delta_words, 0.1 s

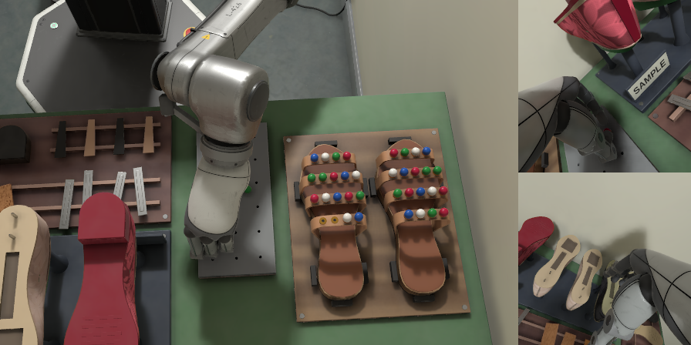R -407 538 267, 0 100 0, -9 0 -100, 104, tips 9 -10 133, 25 112 135, 7 113 135, -11 113 131. L -82 824 234, -1 100 -7, 21 7 98, 3, tips 17 -37 122, 19 -64 124, 7 -47 80, -11 -43 71. Base. Camera 839, -1 93 37, 100 2 0

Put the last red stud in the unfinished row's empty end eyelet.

R right 0 L right 1 down 3 away 1 close 3t501495500i500505500m500500500r500500500 B500500500
